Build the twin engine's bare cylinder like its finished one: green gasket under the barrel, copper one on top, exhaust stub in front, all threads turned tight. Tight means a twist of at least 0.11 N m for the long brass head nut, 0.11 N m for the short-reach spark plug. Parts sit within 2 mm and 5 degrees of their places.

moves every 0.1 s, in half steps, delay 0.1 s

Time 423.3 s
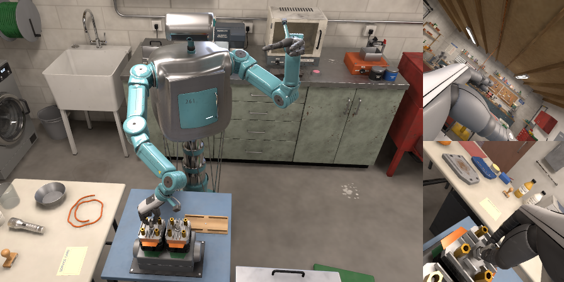C539 R441762443499600500401499486000t515536624i516557625m507544564e425698506 L554613502420495440441527577096t515512623i521394624m504394625e583694566

Rm500501498
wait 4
Rt501506498i501494498m500500501
Rt500496500i500504500m500500502
Rt499496500i501505500m500500503
Rt495497500i504503500
Rt491501500i508499500m500499502
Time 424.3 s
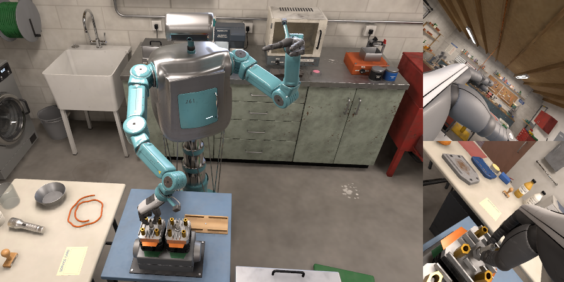C539 R441761443499600500401499486006t514532624i517561625m507545565e425698505 L554613502420495440441527577096t515512623i521394624m504394625e583694566

Rt490505500i509496500m500499502
Rt493506500i506494500
Rt500507499i501493499m500500502
Rt507510499i497491498
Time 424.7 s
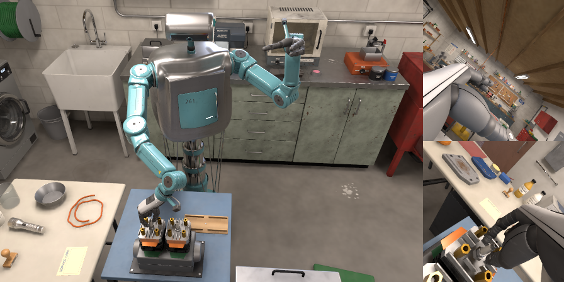C539 R441761443499600500401499486000t503536624i526557626m507544567e425698505 L554613502420495440441527577096t515512623i521394624m504394625e583694566

Rt510511498i495489497
Rt510507499i496493498
Ri497494498
Ri497494497
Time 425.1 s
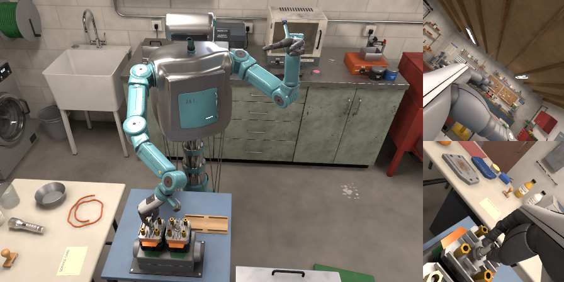C539 R441761443499600500401499486000t507539624i523553626m507544568e425698505 L554613502420495440441527577096t515512623i521394624m504394625e583694566

Rt510508498i497493497m500500501
Rt511508497
Rt511509496i497492496
Rt511510496i497491496
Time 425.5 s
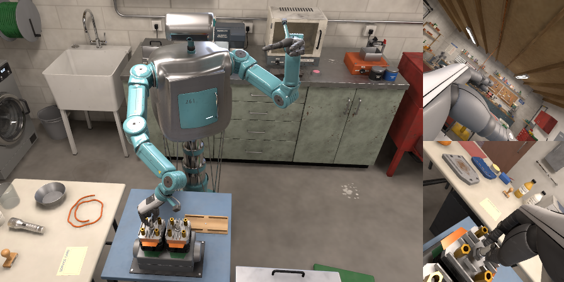C539 R441761443499600500401499486000t508537624i520555626m507544569e425698505 L554613502420495440441527577096t515512623i521394624m504394625e583694566

hold
Rt509512496
Rt504500500i500502500
Rt502497500i499505500
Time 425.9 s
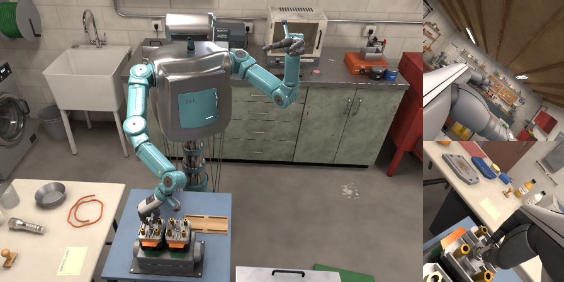C539 R441762444499600500401499486000t514535624i516557625m507544569e425698506 L554613502420495440441527577096t515512623i521394624m504394625e583694566

Rt502496500i499505500
Rt498497500i502503500
Rt493500500i507500500
Rt489504500i510496500
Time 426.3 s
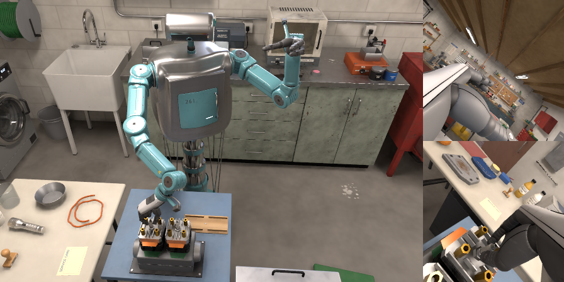C539 R441762443499600500401499486007t514531624i517562626m507544569e425698505 L554613502420495440441527577096t515512623i521394624m504394625e583694566

Rt490506500i509495500
Rt496507499i503494499
Rt504509499i498492498
Rt509511498i495489497
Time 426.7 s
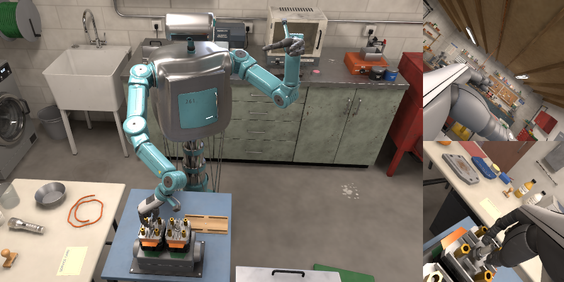C539 R441761443499600500401499486000t504538624i526556625m507544569e425698505 L554613502420495440441527577096t515512623i521394624m504394625e583694566

Rt511507499i496492498
hold
Ri497494498
Rt510507498i497493497
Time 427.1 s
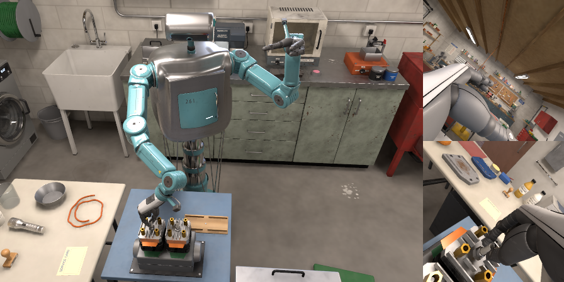C539 R441761444499600500401499486000t507539624i523553625m507544569e425698505 L554613502420495440441527577096t515512623i521394624m504394625e583694566

Ri496493497
Rt511509497i497492496
Ri497491496
Rt510511496
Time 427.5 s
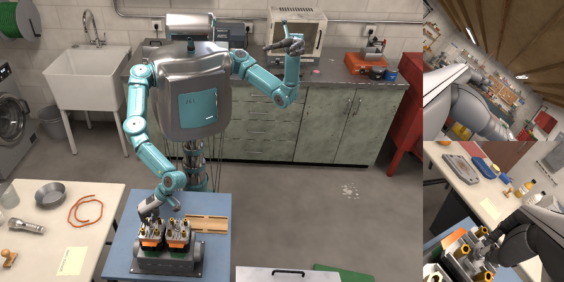C539 R441761443499600500401499486000t509537624i519555625m507544569e425698505 L554613502420495440441527577096t515512623i521394624m504394625e583694566

hold
Rt505500500i499501500
Rt504498500i499503500
Rt503496500i499505500
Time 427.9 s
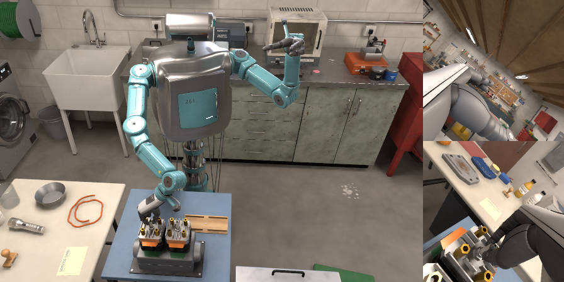C539 R441761444499600500401499486002t513535625i516558626m507544569e425698505 L554613502420495440441527577096t515512623i521394624m504394625e583694566

Rt500497500i500504500
Rt495499500i505502500
Rt490502500i509498500
Rt489505500i510495500
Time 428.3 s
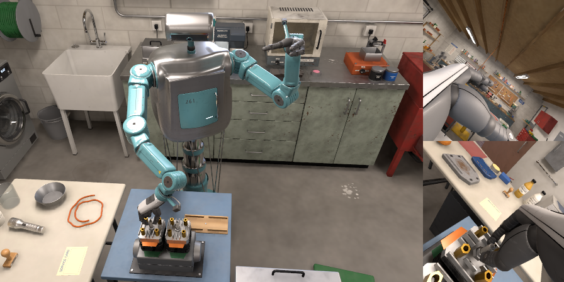C539 R441761443499600500401499486007t512532625i519562626m507544569e425698505 L554613502420495440441527577096t515512623i521394624m504394625e583694566

Rt493506499i506494499
Rt501508499i500493499
Rt508510499i496490498
Rt510511498i495489497
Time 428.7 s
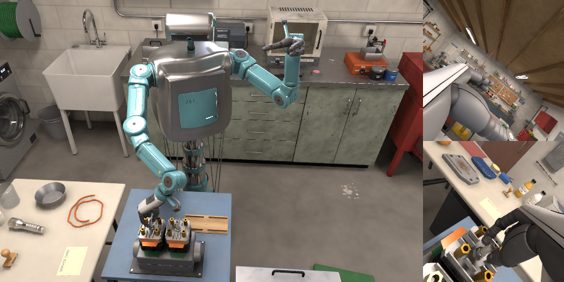C539 R441761443499600500401499486000t505539624i525554625m507544569e425698505 L554613502420495440441527577096t515512623i521394624m504394625e583694566

Rt510506499i497493498
Rt509506499i497494498
Rt510507498i497494497
Ri497493497
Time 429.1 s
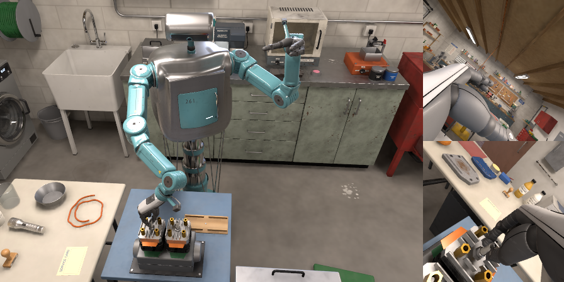C539 R441761443499600500401499486000t507539624i523554626m507544569e425698505 L554613502420495440441527577096t515512623i521394624m504394625e583694566

Rt510509497i496492496
Rt510510497
Rt510510496i497491496
Rt510512496
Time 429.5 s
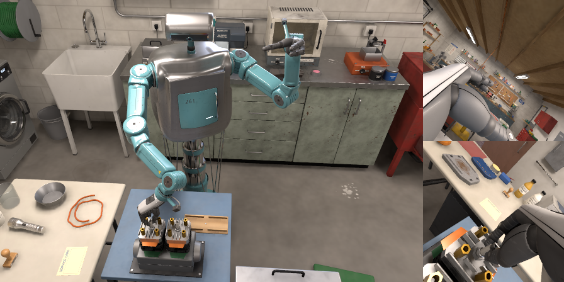C539 R441761443499600500401499486000t510536625i518556626m507544569e425698505 L554613502420495440441527577096t515512623i521394624m504394625e583694566

hold
Rt504499500i499502500
Rt503496500i499505500
hold
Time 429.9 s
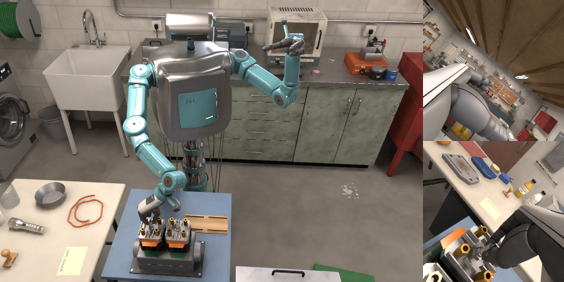C539 R441762444499600500401499486002t514534625i516558626m507544569e425698506 L554613502420495440441527577096t515512623i521394624m504394625e583694566

Rt497498500i503503500
Rt492501500i508500500
Rt489504500i510496500
Rt491505500i508495500
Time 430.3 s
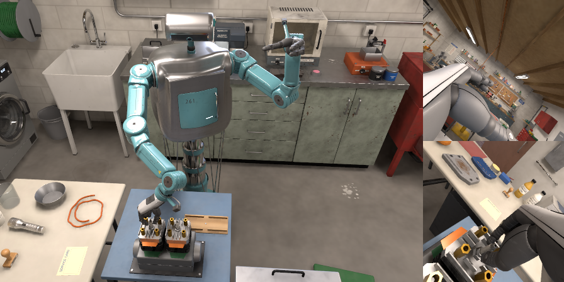C539 R441761443499600500401499486006t510532625i521561626m507544569e425698505 L554613502420495440441527577096t515512623i521394624m504394625e583694566

Rt497507499i502493499
Rt505509499i497491498
Rt509511498i495489497
Rt510507499i496493498
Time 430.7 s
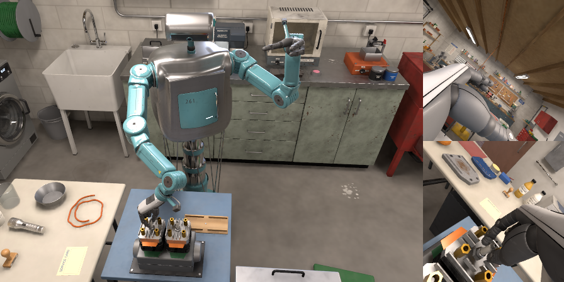C539 R441761443499600500401499486000t506539624i524553625m507544569e425698505 L554613502420495440441527577096t515512623i521394624m504394625e583694566

Rt510506499
hold
Rt510508498i497493497
Rt510509497
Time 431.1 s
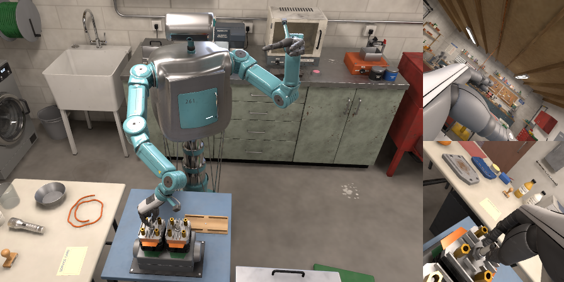C539 R441761443499600500401499486000t507538625i522554626m507544569e425698505 L554613502420495440441527577096t515512623i521394624m504394625e583694566

Ri497492496
Rt510510496i497491496
Rt510511496
hold
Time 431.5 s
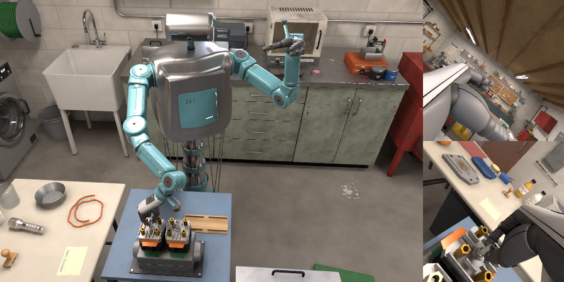C539 R441762443499600500401499486000t510536624i518556625m507544569e425698505 L554613502420495440441527577096t515512623i521394624m504394625e583694566

Rt505500500i499502500
Rt504497500i499504500
Rt503496500i499505500
Rt499497500i501503500
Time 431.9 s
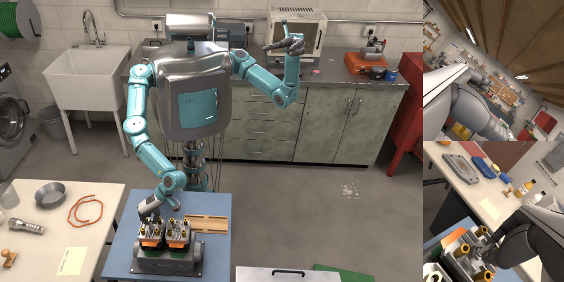C539 R441762443499600500401499486004t515533625i516560626m507544569e425698505 L554613502420495440441527577096t515512623i521394624m504394625e583694566

Rt494499500i506501500
Rt490503500i510497500
Rt490506500i510495500
Rt495507499i505494499
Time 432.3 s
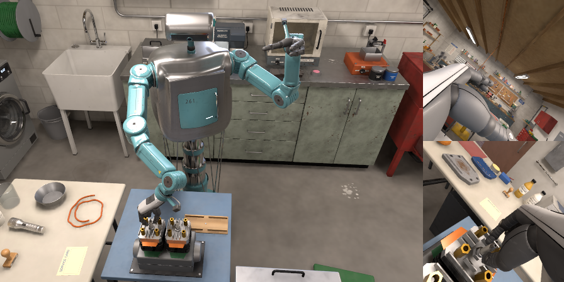C539 R441761443499600500401499486005t507533625i524560626m507544569e425698505 L554613502420495440441527577096t515512623i521394624m504394625e583694566

Rt502508499i499492498
Rt508510498i495489497
Rt509510498i494489497
Rt509506499i496494498
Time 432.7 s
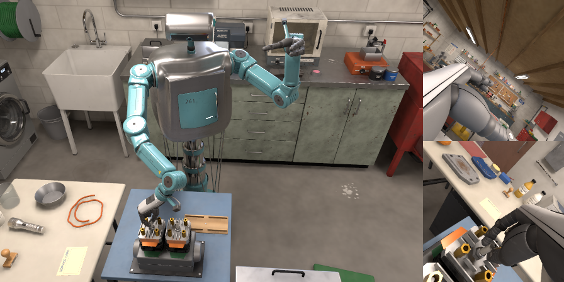C539 R441761443499600500401499486000t507541624i524552625m507544569e425698505 L554613502420495440441527577096t515512623i521394624m504394625e583694566

hold
Ri499495498
Rt509507499
Rt509507498i498494497
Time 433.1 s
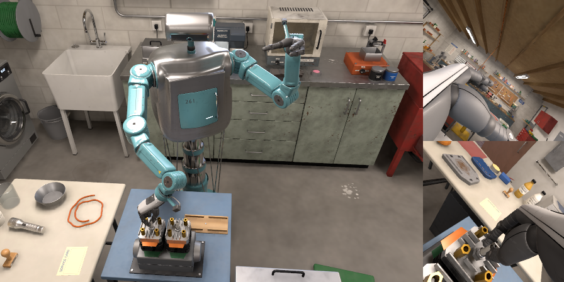C539 R441761443499600500401499486000t508539624i522553625m507544569e425698505 L554613502420495440441527577096t515512623i521394624m504394625e583694566

hold
Ri497493497
hold
Rt509509497
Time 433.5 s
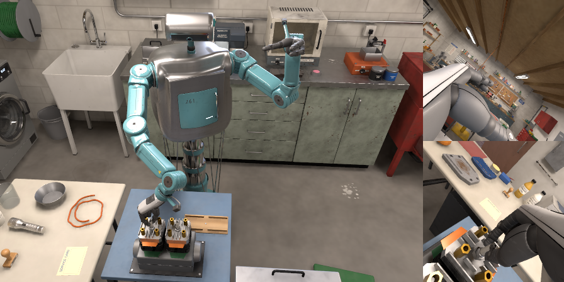C539 R441761443499600500401499486000t509537625i520555625m507544569e425698505 L554613502420495440441527577096t515512623i521394624m504394625e583694566

Rt500499500i501502500
Rt498496500i503505500
R500500500
Rt497499500i503502500
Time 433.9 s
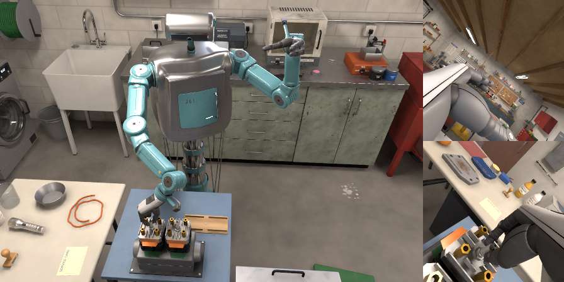C539 R441761443499600500401499486003t508534625i522559625m507544569e425698505 L554613502420495440441527577096t515512623i521394624m504394625e583694566

Rt496502500i504499500
Rt495504500i504497500
Rt497504500i502496500
Rt502506499i499494499
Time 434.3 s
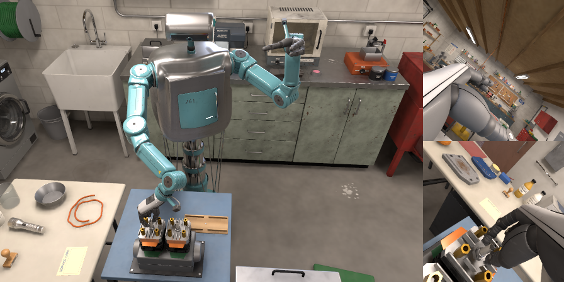C539 R441761443499600500401499486000t503536625i526558625m507544569e425698505 L554613502420495440441527577096t515512623i521394624m504394625e583694566

Rt507509499i496491498
Rt510510498i495489497
Rt510506499i496493498
Ri498494498
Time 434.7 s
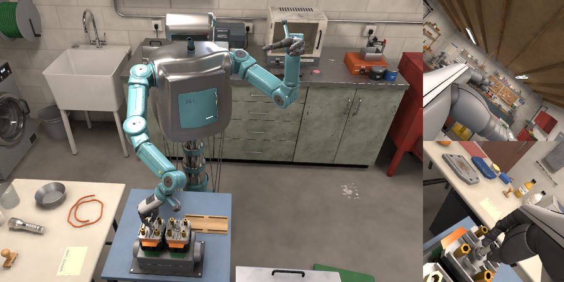C539 R441761443499600500401499486000t506540624i523553625m507544569e425698505 L554613502420495440441527577096t515512623i521394624m504394625e583694566

Ri498494498
hold
Rt509507499
hold
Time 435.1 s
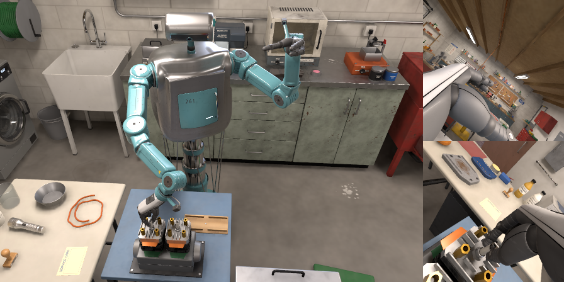C539 R441761443499600500401499486000t507539624i522554626m507544569e425698505 L554613502420495440441527577096t515512623i521394624m504394625e583694566

hold
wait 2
Rt507509498i499492497
Rt502504499i501497498
Rt497499500i503502500
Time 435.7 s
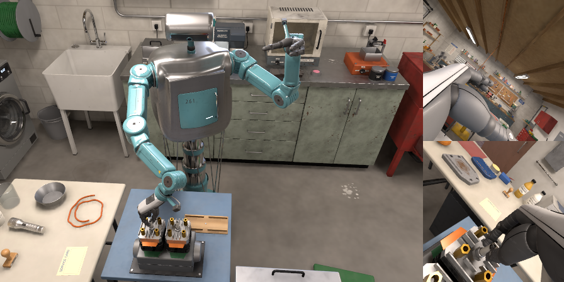C539 R441761443499600500401499486000t507539624i523553626m507544569e425698505 L554613502420495440441527577096t515512623i521394624m504394625e583694566

Rt497497500i503504500
Rt500496500i500505500
Rt505494500i496506500
Rt509495500i492505500
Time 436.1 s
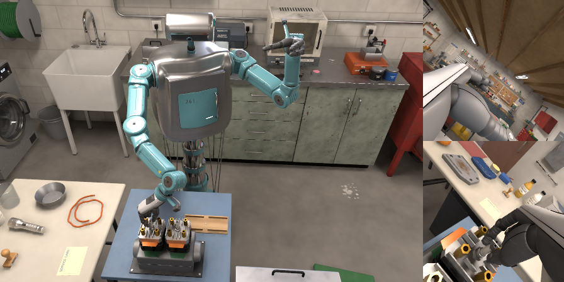C539 R441761443499600500401499486000t505536624i525558625m507544569e425698505 L554613502420495440441527577096t515512623i521394624m504394625e583694566

Rt508496500i492504500
Rt500501500i500499500m500500501
Rt503499500i498501500m499499505
Ri497501500
